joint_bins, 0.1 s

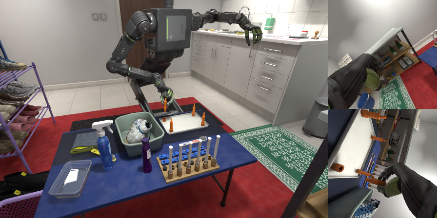R joints -34 28 -50 115 -83 -63 27, 219 -182 159, 55 -67 -49, 77 63 0, 13, tips 15 33 124, 24 61 126, 6 61 126, -10 41 58, -22 41 52. L joints 73 113 -75 121 119 -29 -28, 393 412 499, 36 -14 -92, -85 35 -39, 30, tips 15 -24 124, 21 -69 126, 4 -70 125, -13 -71 121, -27 -72 110. Torso joints 308. Base. Camera 980 -777 631, -70 54 -47, 61 79 0

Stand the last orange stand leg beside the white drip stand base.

129 124 125 115 120 127 138 0 128 128 128 128 128 128 128 128 128 128 128 128 128 128 128 128 128 128 128 128 128 128 81 128 128 128 128 128 128 128 128 128 128 128 128 128 128 128 128 128 128 128
